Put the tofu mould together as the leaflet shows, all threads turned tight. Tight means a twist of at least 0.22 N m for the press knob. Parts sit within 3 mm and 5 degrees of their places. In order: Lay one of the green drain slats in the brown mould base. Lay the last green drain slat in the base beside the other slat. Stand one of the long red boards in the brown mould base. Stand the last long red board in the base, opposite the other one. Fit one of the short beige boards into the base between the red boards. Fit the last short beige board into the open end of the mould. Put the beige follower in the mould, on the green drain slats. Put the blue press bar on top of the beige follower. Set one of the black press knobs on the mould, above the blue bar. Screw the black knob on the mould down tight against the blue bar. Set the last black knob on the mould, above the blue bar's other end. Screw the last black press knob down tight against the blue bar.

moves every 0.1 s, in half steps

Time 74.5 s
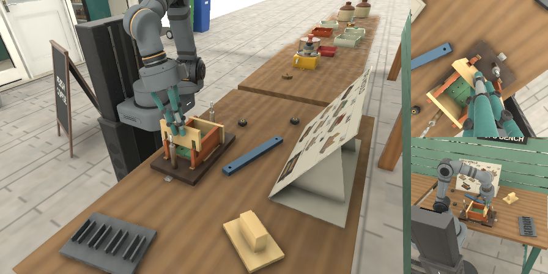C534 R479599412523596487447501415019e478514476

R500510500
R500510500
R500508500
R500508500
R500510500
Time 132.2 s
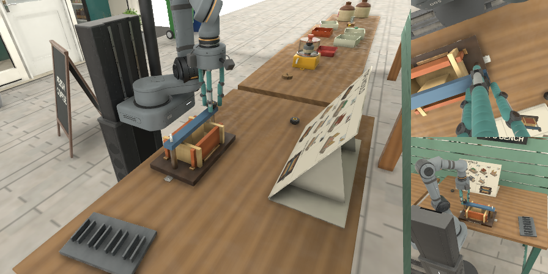C534 R503599453501600500505500600045e479512505

R500500500498396500500e506496503
R500500500498396502500
R497500504498396502500
R500500498500396502500
R500500498500396500500
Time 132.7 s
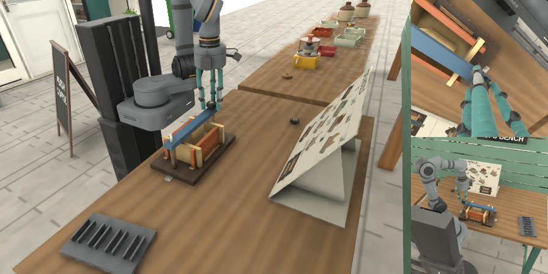C534 R503599453500600500419500559045e479511505

R500500500500396500500
R500500502500396502500
R500500500500396502500
R500500498500396500500
R500500500500396500500
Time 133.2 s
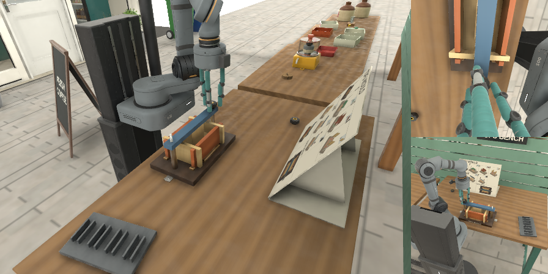C534 R503599453501600500406501465045e479511505

R500500500500396500500
R500500500500396500500
R500500500498396502500
R500500500498396502500
R500500500500396502500
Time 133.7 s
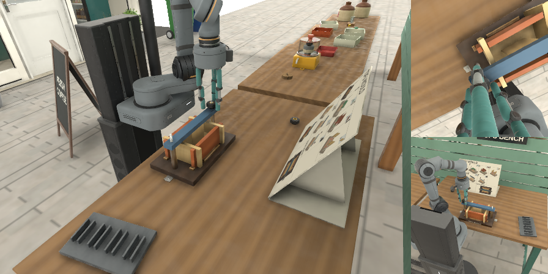C534 R503599453501600499478500403045e479511506

R500500500500396502500
R500500500500412500500
R500500500500452500500
hold
hold
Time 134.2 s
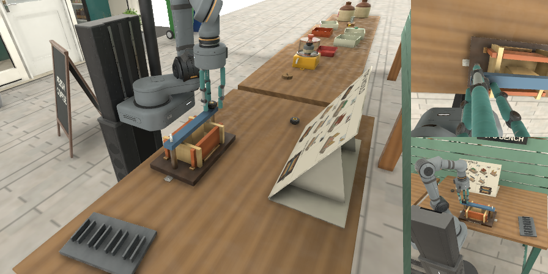C534 R503599453501600500528500404045e479511505

R500500500500500500477
hold
hold
hold
hold
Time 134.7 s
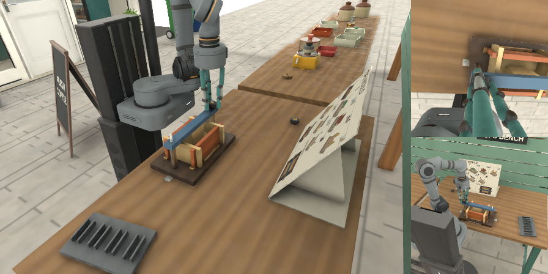C534 R503599453501600500528500404034e479511505

hold
hold
hold
R500500500500504500500
R500500500500536500500
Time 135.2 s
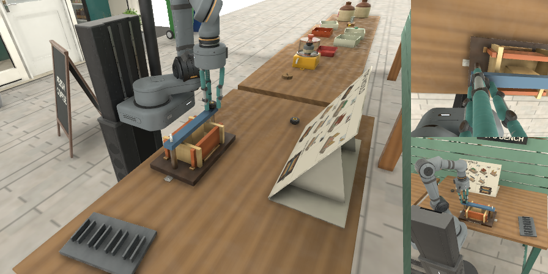C534 R503599453501600500524500403033e479511505

R500500500500574500500
R500500500500596498500
R500500500502600498500
R500500500502600498500
R500500500500602498500
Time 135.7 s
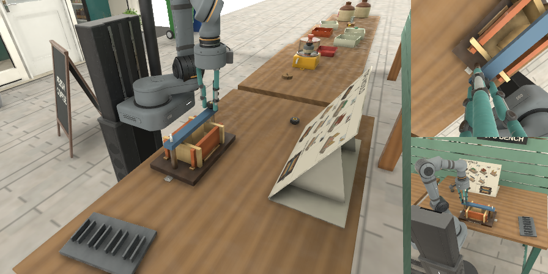C534 R503599453500600500439499421033e479511505

R500500500500602498500
R500500500501602496500
R500500500501602496500
R500500500501602496500
R500500500501600496500
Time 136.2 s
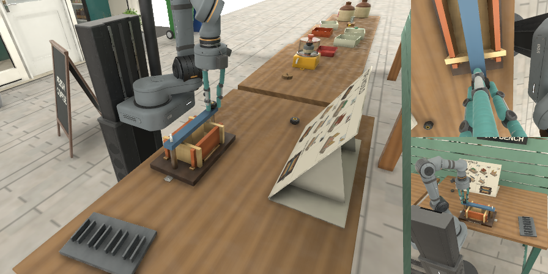C534 R503599453499600500400499506033e479511505

R500500500501602496500
R500500500499602496500
R500500500498602498500
R500500500498600498500
R500500500498600498500
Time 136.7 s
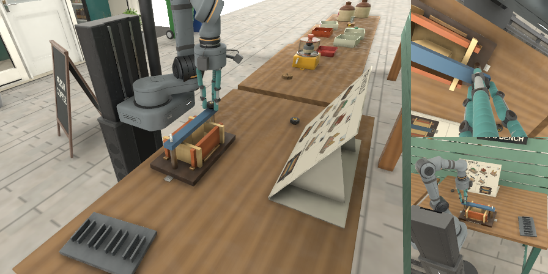C534 R503600453499600500447499585033e479511505

R500500500498602498500
R500500500498602498500
R500500500498600498500
R500500500498600498500
R500500500498602498500
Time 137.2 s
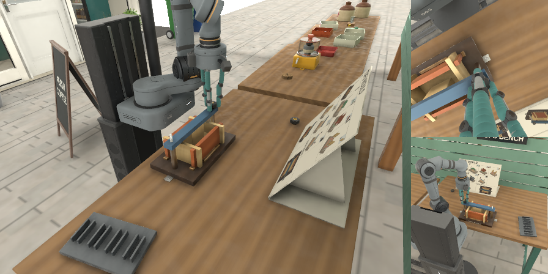C534 R503600453500600501539499592033e479511504

R500500500498602498500
R500500500498602498500
R500500500498598498500
R500500500498566498500
R500500500498526498500
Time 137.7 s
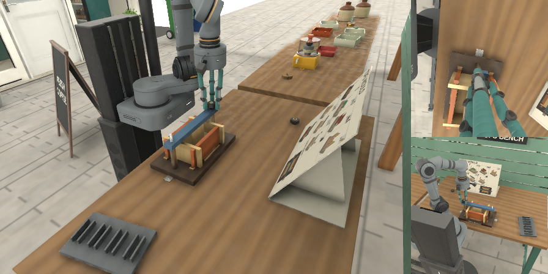C534 R503600453500600501593500538033e480511504

hold
hold
R500500500498500498512
hold
hold
R500500500498500500500
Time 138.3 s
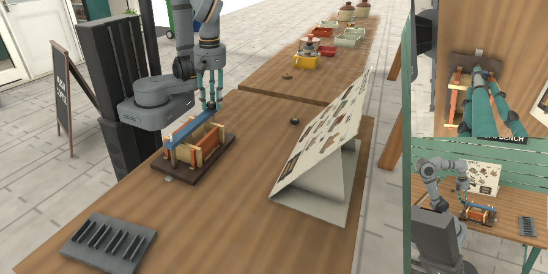C534 R503600453500600501593499537044e479511505

hold
hold
R500500500500484500500
R500500500500444500500
R500500500500412500500
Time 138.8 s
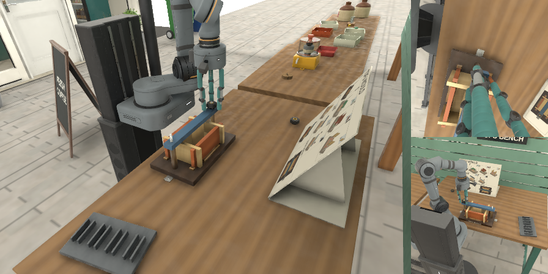C534 R503600453500600500584500554045e479511505

R500500500500400500500
R500500500498400500500
R500500500498400500500
R500500500500398502500
R500500500500398502500
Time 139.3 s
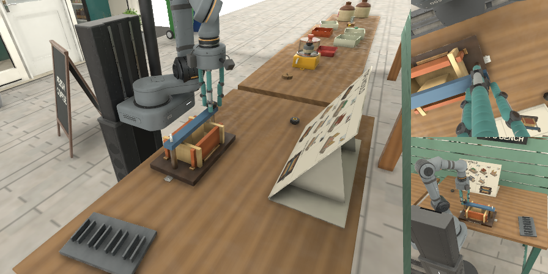C534 R503600453500600500505500600045e479512505

R500500500500398500500
R500500500500400500500e506496501
R500500500500400500500
R500500502498398502500
R500500498498398502500
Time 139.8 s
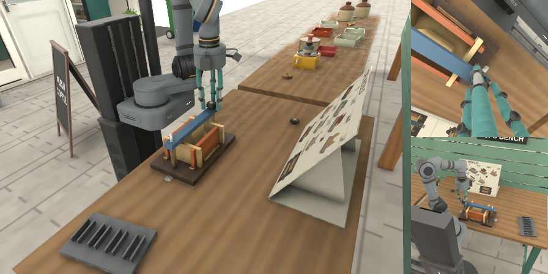C534 R503600453501600500421501561045e479511505

R500500498500400500500
R500500500500400500500
R500500500500398502500
R500500500500398502500
R500500500500400500500
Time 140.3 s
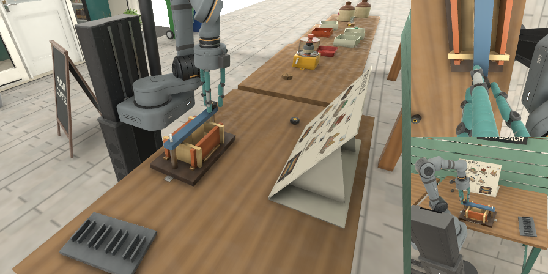C534 R503600453500600500405500470045e479511505

R500500500500400500500
R500500500500398500500
R500500500500398502500
R500500500498400502500
R500500500500400500500
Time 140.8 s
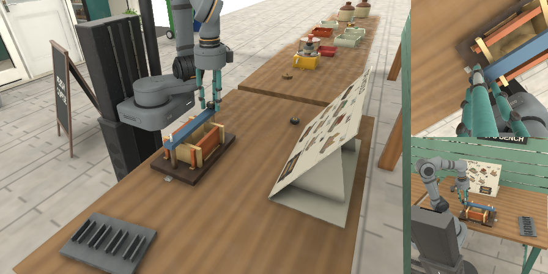C534 R503600453500600500470500405045e479511505

R498500500500398500500
R500500500500414502500
R500500500500454502500
hold
hold
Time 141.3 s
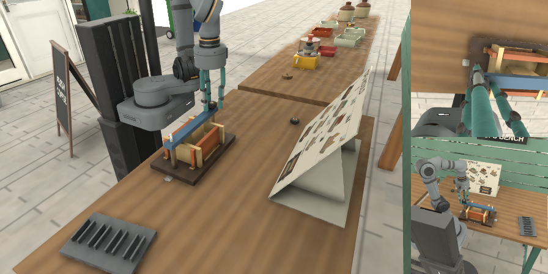C534 R503600453500600500529500404045e479512505

R500500500500502500477
hold
hold
hold
hold
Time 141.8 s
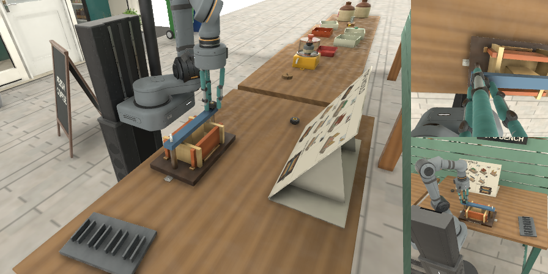C534 R503600453500600500528500404034e479512505

hold
hold
hold
R500500500500502500500
R500500500500534500500
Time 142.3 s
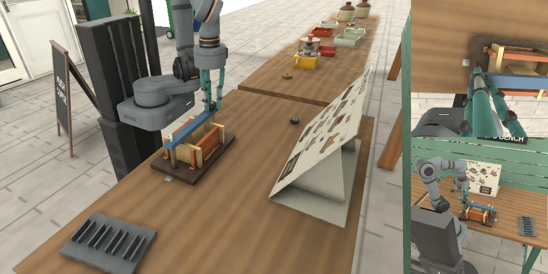C534 R503600453500600500527500404033e479512505

R500500500500576498500
R500500500500596498500
R500500500500600498500
R500500500500602498500
R500500500500602498500
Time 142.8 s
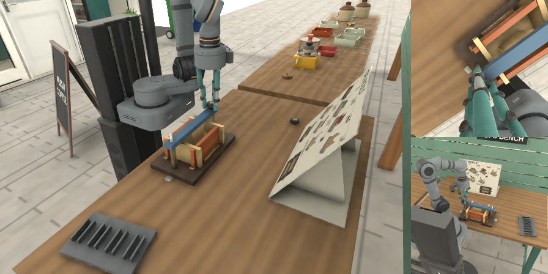C534 R503600453500600500446500416033e479512505

R500500500500602498500
R500500500500602498500
R500500500501602496500
R500500500499602496500
R500500500498602498500
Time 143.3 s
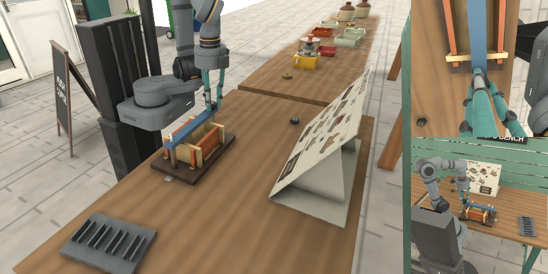C534 R503600453500600500400500496033e479511505

R500500500498602498500
R500500500498602498500
R500500500498602498500
R500500500498602498500
R500500500498600498500
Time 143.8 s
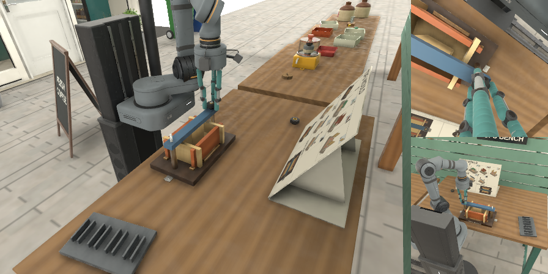C534 R503600453500600501440499580033e479511504

R500500500498578498500
R500500500498550498500
R500500500498534498500
R500500500498530498500
R500500500498532498500
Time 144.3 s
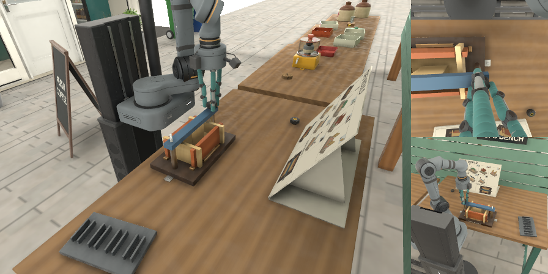C534 R503600453500600501487499599033e479511504

R500500500498532498500
R500500500498530498500
R500500500498532498500
R500500500498532498500
R500500500498532498500
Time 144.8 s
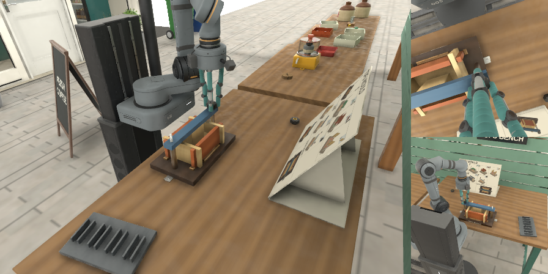C534 R503600453500600501516499599033e479511504

R500500500500490500500
hold
hold
hold
hold
R500500500500504500500
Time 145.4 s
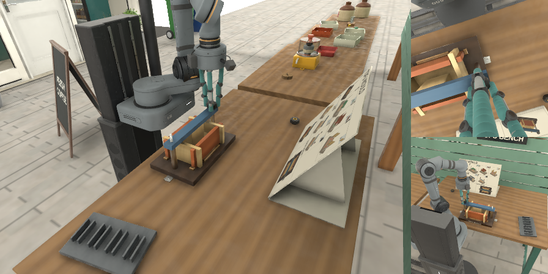C534 R503600453500600501512499599033e479511504

R500500500500512500500
R500500500500518500500
R500500500500518500500
R500500500500512500500
hold
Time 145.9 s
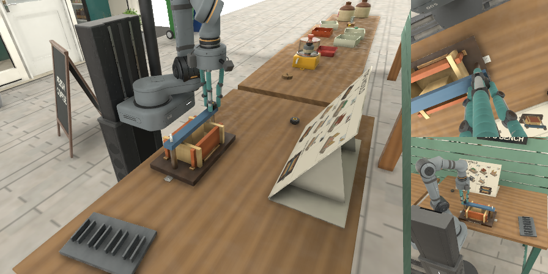C534 R503600453500600501521499598033e479511504

hold
R500500500500504500517
hold
hold
hold
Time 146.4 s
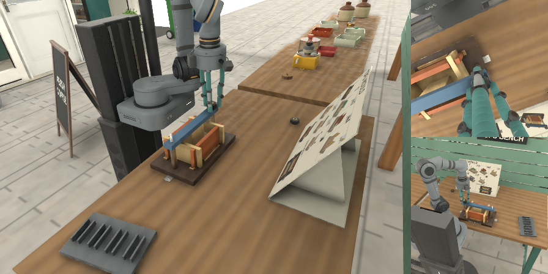C534 R503600453500600501523499597045e479511504

R500500500500502500500
hold
R500486500
R500462500
R514452502498496498500
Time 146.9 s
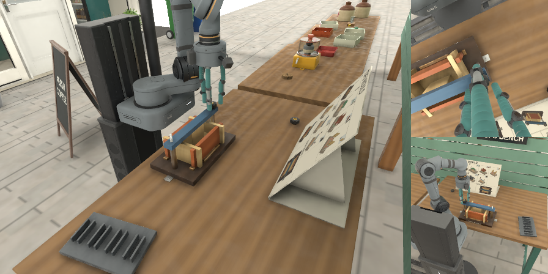C534 R503596453500600501523499597050e479512505

R541456507497488493500
R567478512491482484500e493496519
R585504515483478471500e484498536
R590520520481476460500e472500544
R595524514479476456500e473500540
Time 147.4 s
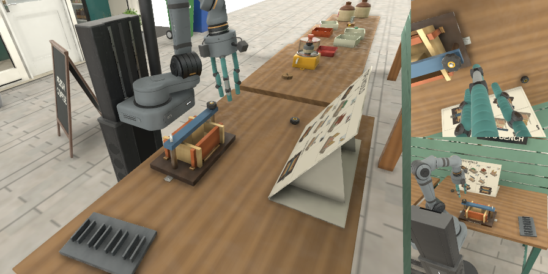C534 R521592457520598491507507599050e475511512

R595526512480476462500e484500522
R594524518484476475500e497502495
R596526521490476488500e519502471
R599528517493474495500e541504464
R596528521494474501500e557510463
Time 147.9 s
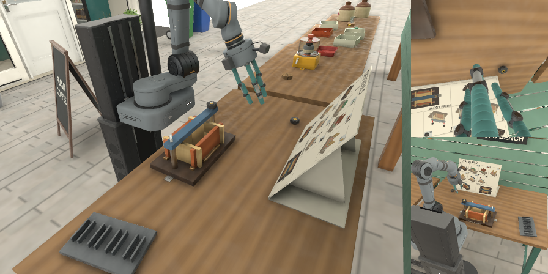C534 R547600460540591488486519597050e478512508

R591528524494474509500e572518460
R594530520499474520500
R591532516502476535500
R584530519505476541500
R582530518507476542500
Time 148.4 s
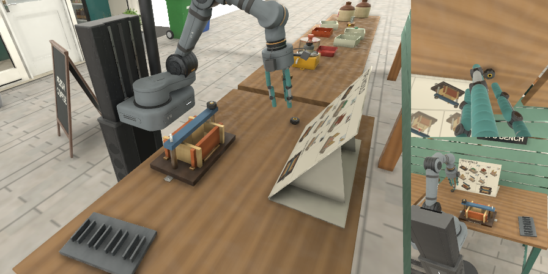C534 R571607466518598496459511591050e507520495

R575536515506478534500
R563546513504482521500
R541550511503488509500
R519546505
R504532499501498496500
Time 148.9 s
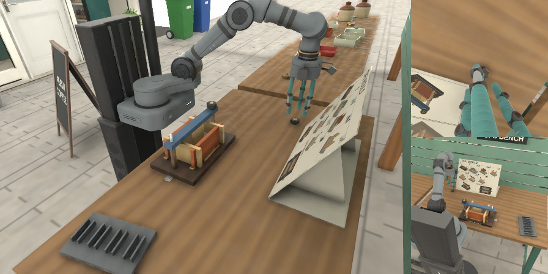C534 R585619469498600500446499584050e531535487

R500514498
R500502500
hold
hold
R499518508500498500500
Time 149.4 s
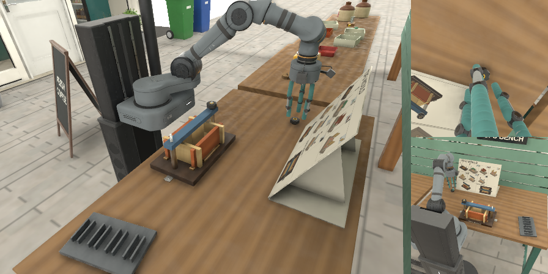C534 R585620469500600500446500584050e531535487

R498538514498496500500
R498542510
R499534504
R498520498
R500506500
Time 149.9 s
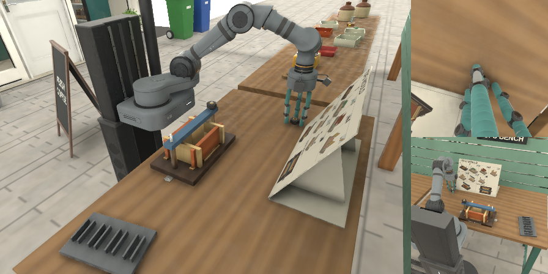C534 R585629470500600499444500583050e532537488

hold
hold
R500500500500500500473
hold
hold
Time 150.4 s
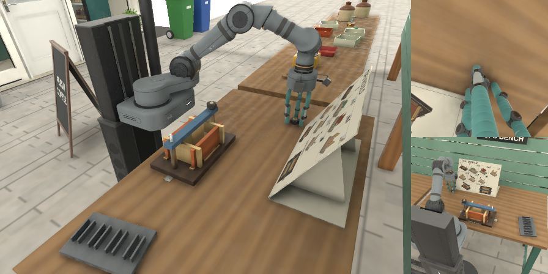C534 R585629471500600499444500583044e532537488

hold
hold
hold
hold
hold
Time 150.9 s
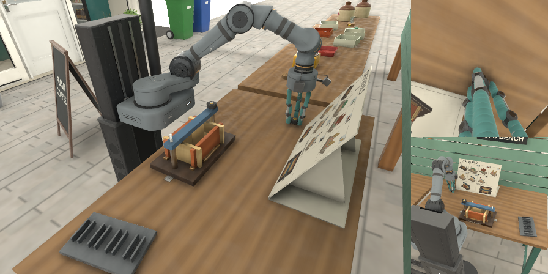C534 R585629471500600499444500583034e532537488

R500496498
R496474497500498500500
R489450494500496500500
R463444479500488500500
R437452463500478500500
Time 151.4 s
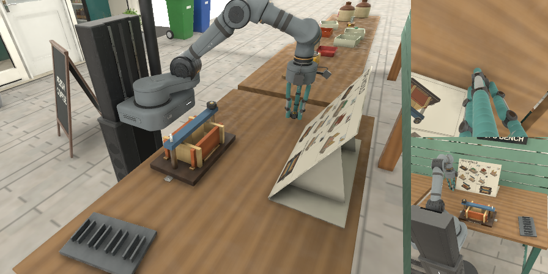C534 R581621469500600499441501581034e527532488

R419462451502470500500
R412468448502468502500
R412472446499468504500
R412472448499468504500
R412472448500466502500
